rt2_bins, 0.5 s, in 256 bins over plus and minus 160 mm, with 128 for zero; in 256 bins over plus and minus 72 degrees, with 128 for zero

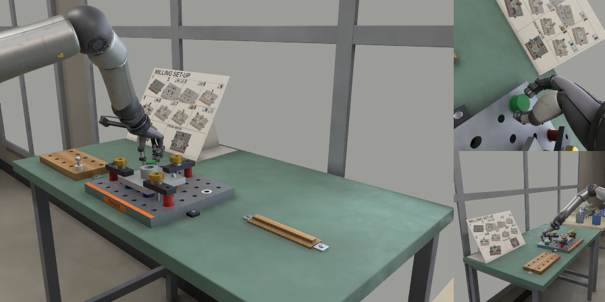R 584 -307 54, 1 -1 -100, 97 -26 1, 39, tips 12 13 105, 20 65 105, 6 65 105, -9 34 55. Base. Camera -479 -826 421, 93 25 -28, 27 -96 0

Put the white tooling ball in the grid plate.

0 110 197 167 128 128 128 165 128 131 128 127 124 128 128 124 128 128 128 128 128 128 128
